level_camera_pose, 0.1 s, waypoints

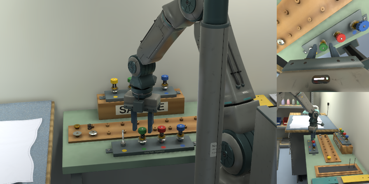R 3 717 1354, 0 100 0, 95 0 -32, 42. Base. Camera 791, -1 40 92, 100 2 0
R501679588500600500595500468042 B500500500

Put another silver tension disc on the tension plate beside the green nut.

R496674599500600500598500479042
